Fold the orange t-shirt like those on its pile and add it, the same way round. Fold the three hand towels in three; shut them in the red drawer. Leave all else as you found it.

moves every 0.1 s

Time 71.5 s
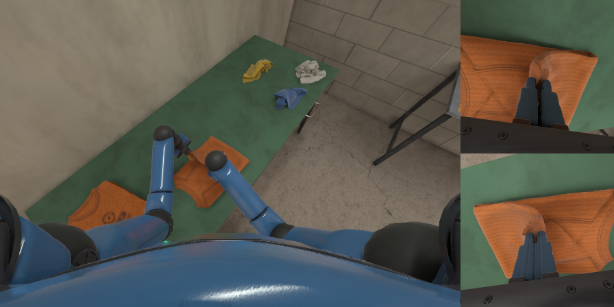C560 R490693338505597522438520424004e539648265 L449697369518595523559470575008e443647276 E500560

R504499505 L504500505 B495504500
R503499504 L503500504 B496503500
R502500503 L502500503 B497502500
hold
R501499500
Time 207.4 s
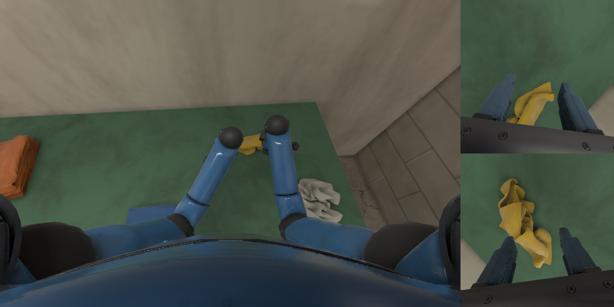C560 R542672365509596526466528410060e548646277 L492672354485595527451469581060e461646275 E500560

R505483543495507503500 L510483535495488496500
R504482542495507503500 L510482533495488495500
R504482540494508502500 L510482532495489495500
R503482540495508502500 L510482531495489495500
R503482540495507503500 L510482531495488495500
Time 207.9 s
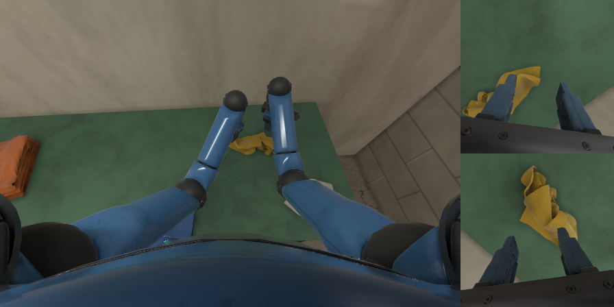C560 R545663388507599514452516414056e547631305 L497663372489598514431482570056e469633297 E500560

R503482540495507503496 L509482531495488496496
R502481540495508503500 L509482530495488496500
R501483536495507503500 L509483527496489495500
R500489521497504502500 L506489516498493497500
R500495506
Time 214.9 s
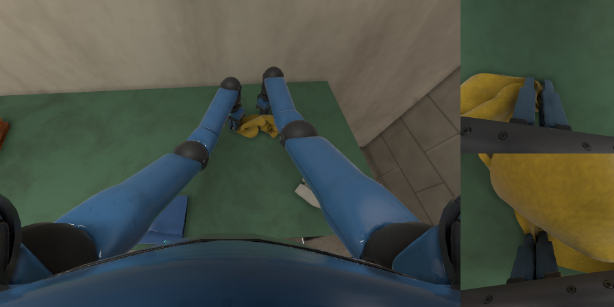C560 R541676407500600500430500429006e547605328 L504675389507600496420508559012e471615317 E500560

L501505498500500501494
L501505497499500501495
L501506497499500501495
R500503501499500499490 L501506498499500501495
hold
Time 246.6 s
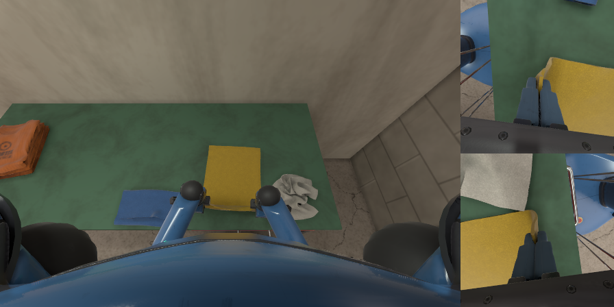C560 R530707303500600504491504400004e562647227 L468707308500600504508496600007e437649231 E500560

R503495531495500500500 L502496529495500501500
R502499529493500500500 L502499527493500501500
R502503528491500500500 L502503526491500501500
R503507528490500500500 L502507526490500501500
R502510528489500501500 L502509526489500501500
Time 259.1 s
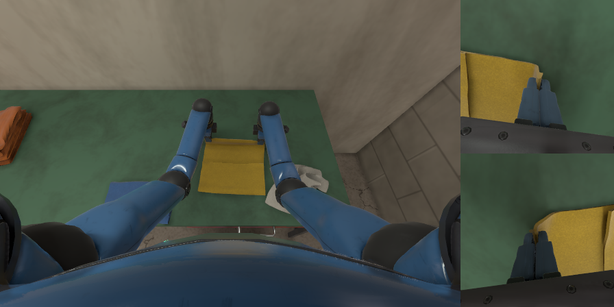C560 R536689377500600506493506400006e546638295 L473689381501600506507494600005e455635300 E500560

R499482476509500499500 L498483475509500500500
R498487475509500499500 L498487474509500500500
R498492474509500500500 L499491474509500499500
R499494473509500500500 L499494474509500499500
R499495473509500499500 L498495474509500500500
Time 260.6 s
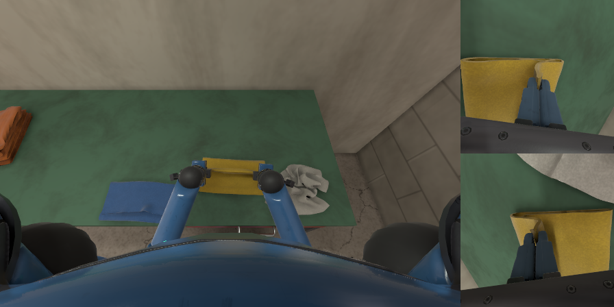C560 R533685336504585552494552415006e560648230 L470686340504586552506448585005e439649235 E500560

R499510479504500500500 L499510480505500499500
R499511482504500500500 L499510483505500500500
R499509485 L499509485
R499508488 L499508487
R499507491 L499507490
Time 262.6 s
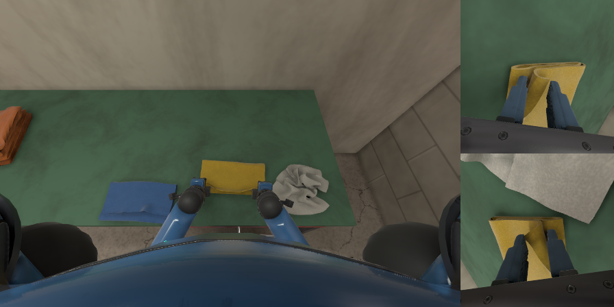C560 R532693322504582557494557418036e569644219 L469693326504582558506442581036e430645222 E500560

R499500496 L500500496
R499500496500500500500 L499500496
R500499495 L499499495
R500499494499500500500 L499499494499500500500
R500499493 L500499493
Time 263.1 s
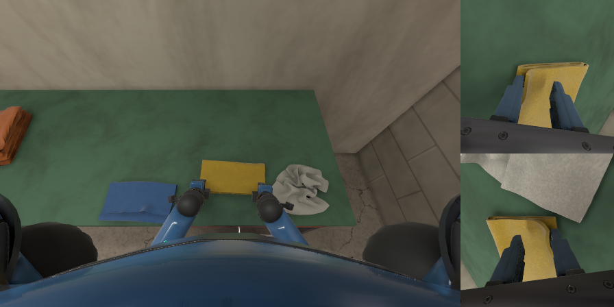C560 R532693319504582557494557418038e571643218 L469693324504582557506443582038e429644220 E500560

R499498493498500500503 L500498493498500500503
R499496493496500500500 L499496493496500500500
R499494493493500500500 L499494493494500500500
R500491493492500500500 L500492493492500500500
R500488493492500501500 L500488493492500501500
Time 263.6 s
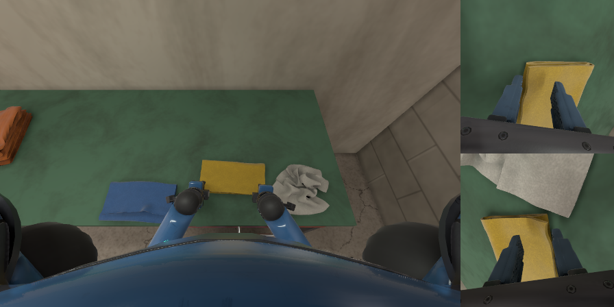C560 R532689315504588548494548413041e571643219 L469689320504588548506452587041e429644220 E500560

R499486492492500501500 L500485493492500501500
R499485492493500500500 L500485493493500500500
R500490496496500500500 L500490495496500500500
R500497499
hold
hold
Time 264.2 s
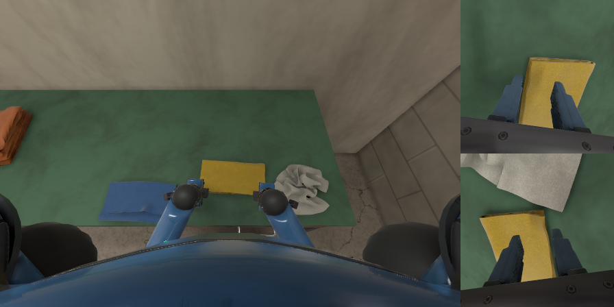C560 R531685313503591541494541409041e569645220 L469684317503591541507459591041e431646223 E500560

R500499500
R500496500e500496500 L500496500e501496501
R500489500e500489500 L500489500e501489501
R500482500e500482500 L500482500e501483501
R500477500e499480501 L500477500e501480501
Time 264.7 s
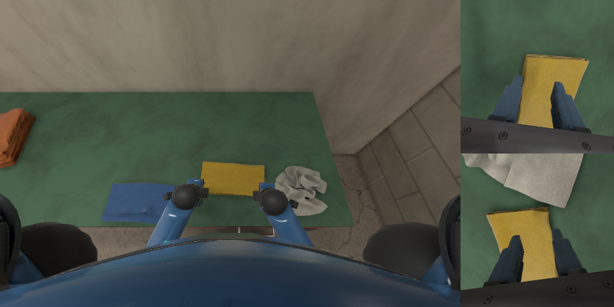C560 R531684313503591541494541409041e569646220 L469684317503591541507459591041e431647223 E500560

R500475500e499480501 L500475500e501480501
R500476500e499480501 L500477500e501480501
R500479500e500480500 L500479500e501480501
R500481500e500480500 L500480500e500480500
R500482500e500480500 L500481500e500480500
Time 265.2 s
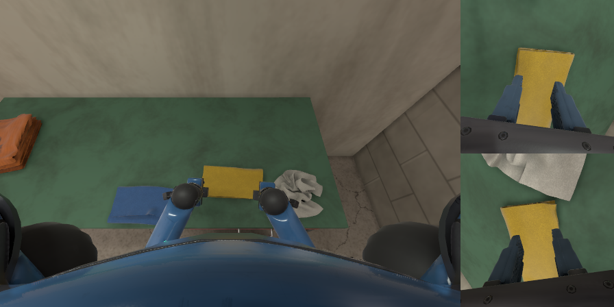C560 R531683313503591541494541409041e569646221 L469683317503591541507459591041e431647223 E500560

R500480499e500480500 L500480500e500480500
R500480499e500480500 L500480500e500480500
R500481500e500480500 L500481500e500480500
R500482500e500480500 L500482500e500480500
R500485500e500480499 L500485500e500480499
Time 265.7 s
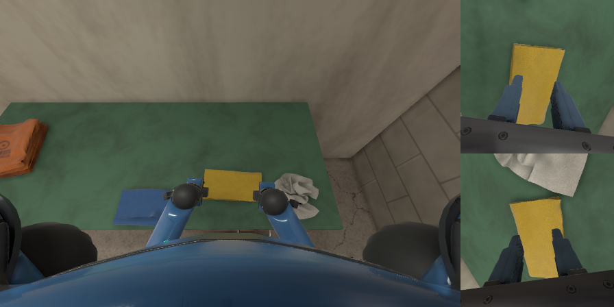C560 R531683313503591541494541409041e569646221 L469683317503591541507459591041e431647223 E500560

R500492500e500486499 L500492499e500486499
Re500494500 Le500494499
hold
hold
hold
B499495500
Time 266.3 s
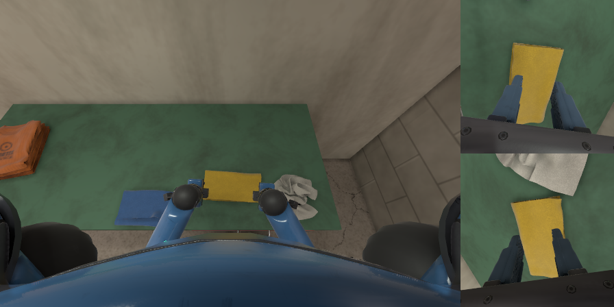C560 R531685313503591541494541409041e569645220 L469685317503591541507459591041e431646223 E500560

B498487501
L501499500 B496478501
B495470500
B493463500
B493458501
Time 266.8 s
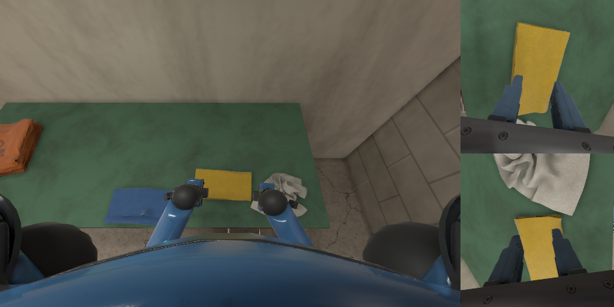C560 R532685313503591541494541409041e570645220 L469685317504591541506459591041e432646223 E500560

B492455501
B492454501
B492454501
B492456501
B493460501
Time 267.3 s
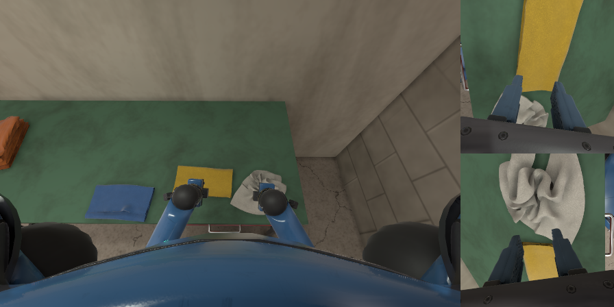C560 R531685313503591541494541409041e569644220 L469685317503591541507459591041e431646223 E500560

B494466501
B495473501
B496480501
B498489500
hold
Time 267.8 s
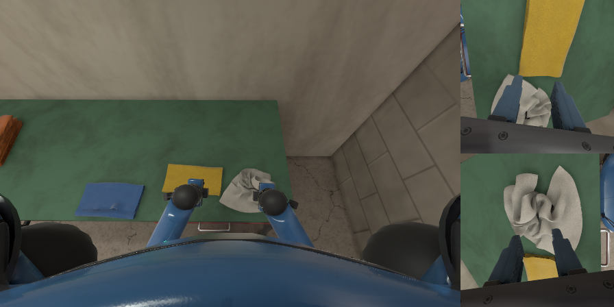C560 R531685313503591541494541409041e568644221 L468684317503591541507459591041e430646223 E500560

hold
R506511500497493499500 L511512501497504500500
R516523500493487499500 L527523502493508501500
R521527500492485499500 L533526502492509502500
R520525500492485499504 L530525502492509502504
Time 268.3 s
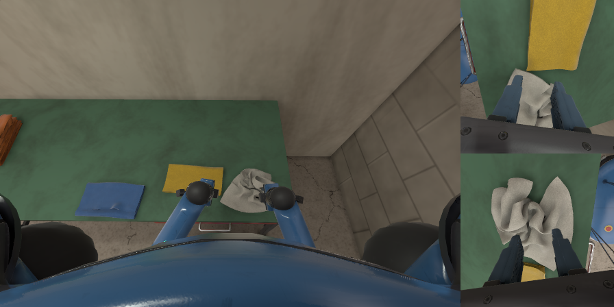C560 R538694313497595532512532406041e563644218 L479694318505595532517468593041e433648231 E500560

R516525500492484498500 L525525502492510502500
R512524500492484498500 L521524501492510501500
R510522500492485498500 L516523500492509501500
R508522499492485498500 L512522500492509501500
R506521499494488498500 L510522500493508502500
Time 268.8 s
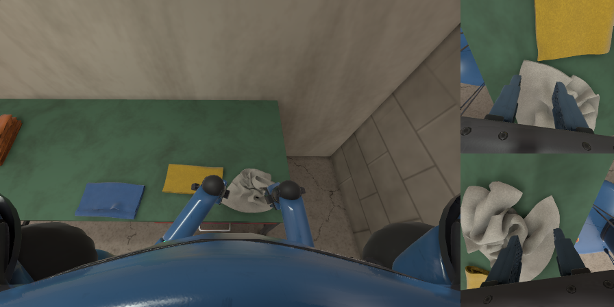C560 R544707313493599516539517410045e555647223 L489707318506598516535482592045e440650242 E500560

R506521500495491498500 L508521500495507502500
R505521500496491498500 L507520500496506502500
R504520500496491497500 L505519500496506502500
R502518500496492497500 L503519500496506501500
R501516500497493498500 L502517500496505501500
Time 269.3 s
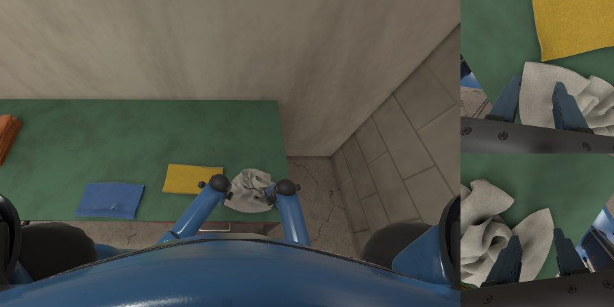C560 R546718313496600507554508416045e554648229 L492719318504600508546491588045e444651248 E500560

R500510500498496499500 L501510500498503501500
hold
hold
L500499499500500500500
hold
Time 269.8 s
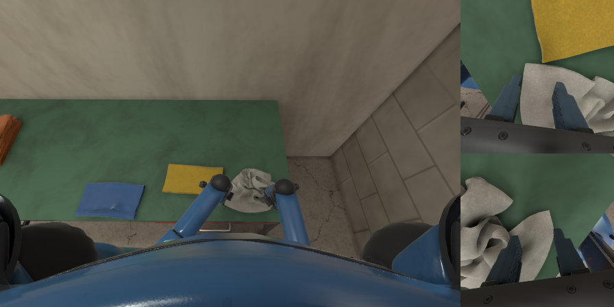C560 R546720313496600506556507417045e554649231 L492720318504600506548493588045e445651249 E500560

L499500500
R501500500
hold
hold
hold
R501505498 L502505499
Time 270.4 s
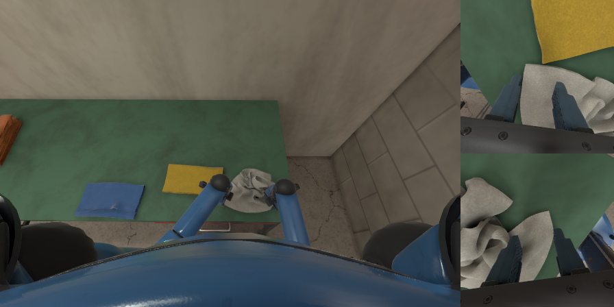C560 R546720312496600506556507417045e554649230 L492720318504600506548493588045e444651249 E500560

R501510498500501500500 L504510499
R501511498500502500500 L504511498
R501511498500502500500 L503511498
R501511498500502500500 L503511498
R501511498501502500500 L504511498
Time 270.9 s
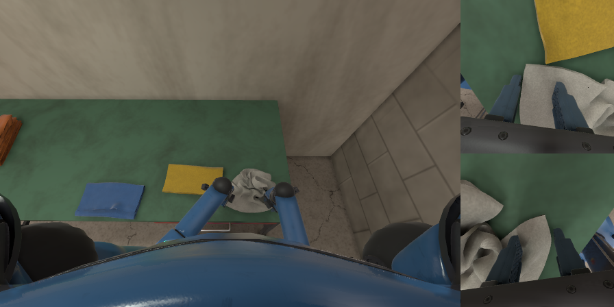C560 R547726311496600505553507416045e553649230 L494726317504600506548493588045e445651250 E500560

R501509499 L502509499
R500507499 L501506500
R500505500 L500505500
R500505500 L500504500
L500503500
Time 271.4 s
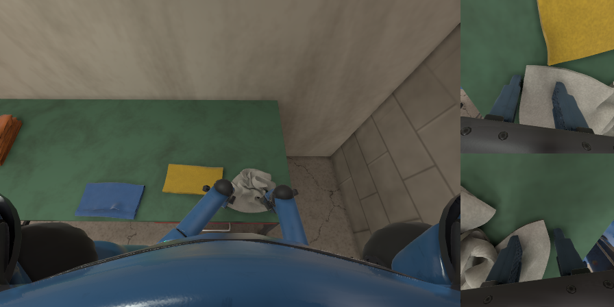C560 R547730311496600506553507415045e553649231 L494730317504600506548493588045e446651251 E500560

R500501500500500500494 L500501500500500500490
R499501501 L501501501
R499501502499500500488 L501501503499500500490
R498501503 L502501504
R498501504500500500482 L502501503
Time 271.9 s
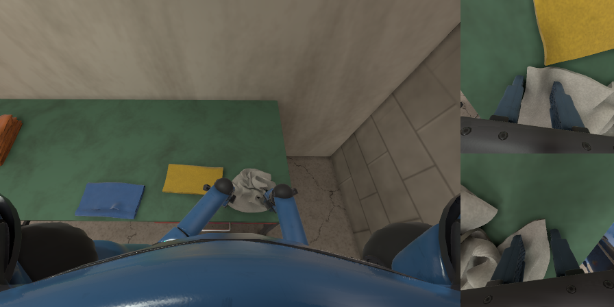C560 R547730312496600506553507415033e554649232 L495730318504600506548493588035e447651253 E500560

R498501503 L501501502500500501490
R499501502500500500490 L501500502500500501490
R499501502500500500490 L501501502500500500491
R499501501500500500493 L501501502500500500490
R498501502 L501501502499500500495
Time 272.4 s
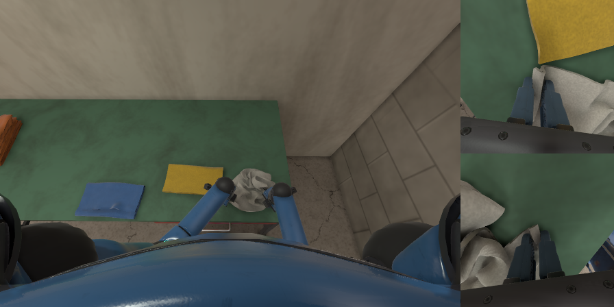C560 R546730314496600507553508415011e554649233 L496730319503600506548493588015e448651254 E500560

R498501502499500500496 L501501503499500500492
R499501502 L501501503
R499501502 L501501503
R498501503 L501501503
R498501504 L501501503
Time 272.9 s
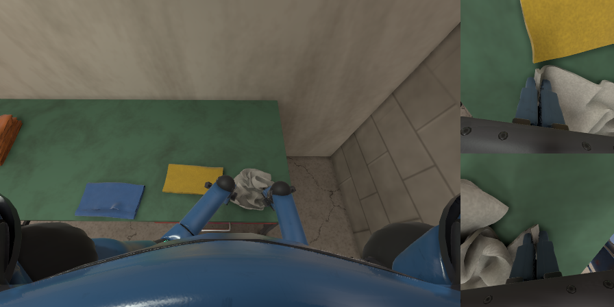C560 R545730315496600506553507415008e554649235 L496730321503600506548493588008e449650255 E500560

hold
hold
hold
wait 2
R501494502501503500500 L500494501501498500500
R502487503502506501500 L500487501502495499500
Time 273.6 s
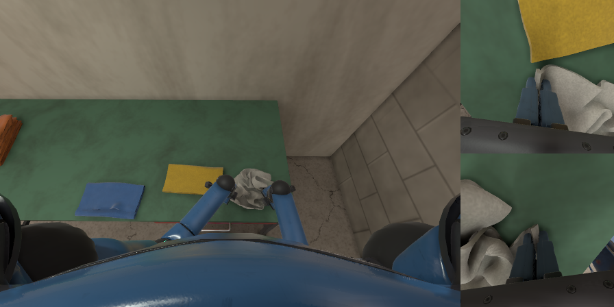C560 R545729315496600507551507414008e554649235 L497729321503600506546493588007e449650255 E500560

R503483505502507501500 L500483502502494499500
R503480506502507501500 L500481502502494499500
R504477507502507501500 L500478503502494499500
R505476507502507501500 L500476504503494499500
R506474509505509501500 L501473506505493499500
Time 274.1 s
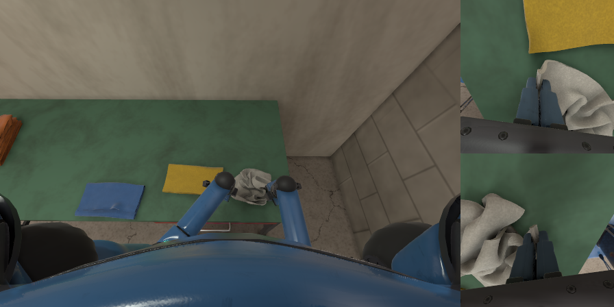C560 R547717319495599511539512409008e553649233 L497717323504599512536488593007e447651252 E500560

R508471511507510502500 L502470507507492499500
R509466513508511502500 L502466509508491498500
R510463515509511502500 L503464511508491498500
R511461517509511502500 L504461514508491498500
R511459518508511502500 L505459515508491498500
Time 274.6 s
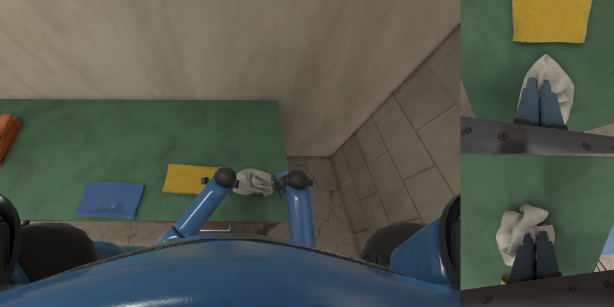C560 R552698326495596527519528406008e552649231 L498698328505596527520473594006e446651251 E500560

R510458519508511502500 L505458516508491498500
R509458519509510502500 L505458517509491499500
R508457519510507501500 L504457517511493499500
R507455519511504500500 L504455517512496499500
R507453520513502500500 L504453518512498500500
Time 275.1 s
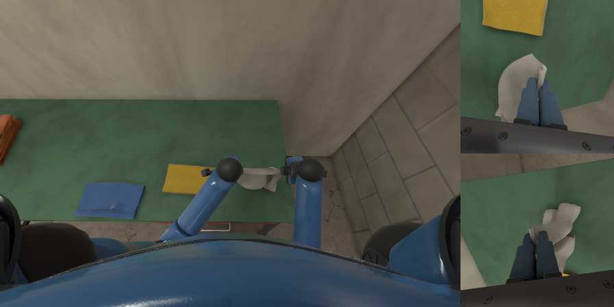C560 R556677335498591542505542410008e551650235 L500677336503590542506457590006e449650255 E500560

R507452520513502500500 L504452520512498500500
R506451521513502500500 L504452521513498500500
R506452522513502501500 L504452522513498500500
R505454521513502501500 L504454521513498500500
R504455520512502500500 L503456520512498499500
